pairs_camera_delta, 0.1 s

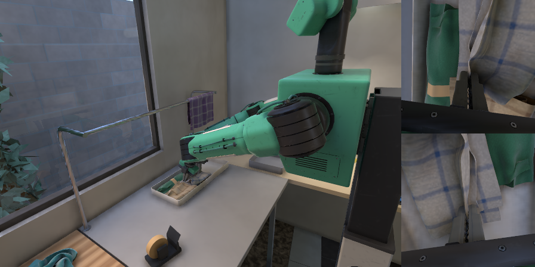R -13 236 1402, -2 94 33, -82 -21 54, 3. L -90 266 1316, -24 79 57, 77 51 -39, 3. Base. Camera 730, -5 -94 -34

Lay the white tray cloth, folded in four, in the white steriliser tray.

R: position x=+0 y=+1 z=+1 rotation rx=-0.4 ry=+0.4 rz=-1.1 grip=-1 | L: position x=+0 y=+1 z=+1 rotation rx=-0.1 ry=+0.0 rz=+0.1 grip=-3 | base forward=+0 left=+0 turn_left=+0.0
